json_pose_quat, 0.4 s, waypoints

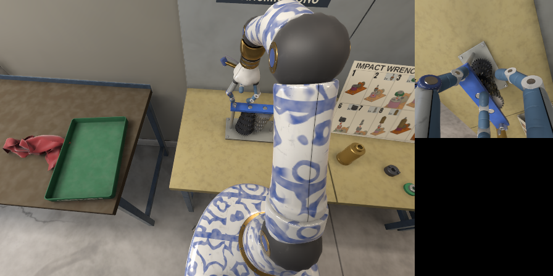R 542 95 877, 0 1 -100, 53 -85 -1, 48, tips 0 -37 148, 26 14 146, -25 15 146. Base. Camera 6 162 1453, 51 6 -86, 12 -99 0
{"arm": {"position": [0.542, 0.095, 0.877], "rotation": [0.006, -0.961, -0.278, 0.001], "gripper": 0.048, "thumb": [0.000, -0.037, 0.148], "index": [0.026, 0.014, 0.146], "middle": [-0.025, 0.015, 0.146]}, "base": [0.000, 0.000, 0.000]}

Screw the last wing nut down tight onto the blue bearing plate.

{"arm": {"position": [0.539, 0.077, 0.877], "rotation": [-0.001, -0.979, -0.202, 0.001], "gripper": 0.033, "thumb": [0.000, -0.001, 0.133], "index": [0.026, 0.015, 0.146]}}
